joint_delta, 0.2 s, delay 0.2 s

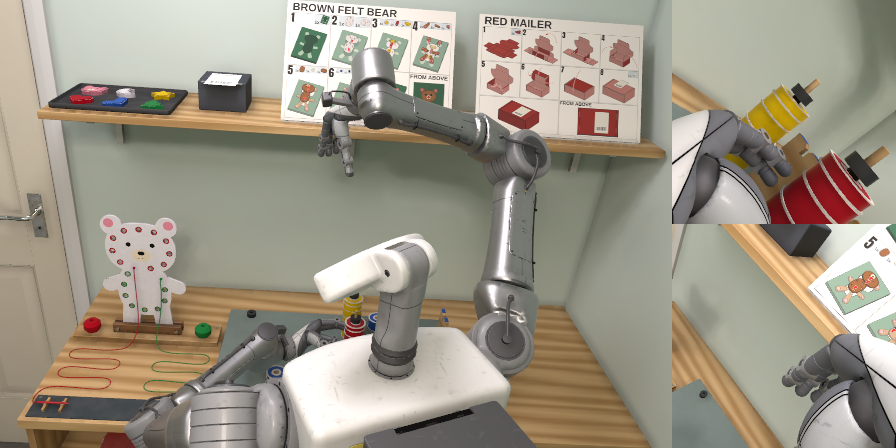R joints 123 59 -62 108 99 -102 78, 533 -91 632, 0 0 -100, 100 0 0, 104, tips 9 -10 133, 25 112 135, 7 113 135, -11 113 131. L joints 42 21 -51 89 116 -28 18, 560 -174 114, -52 -85 -7, -85 52 0, 70, tips 12 -8 134, 25 -93 135, 7 -94 135, -11 -44 71. Torso joints 702. Base. Camera -502 352 1058, 81 -36 -46, -37 -93 7

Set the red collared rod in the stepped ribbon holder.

L504491484504486520512474t502486500i500511500m500513500r500500499 B500500500
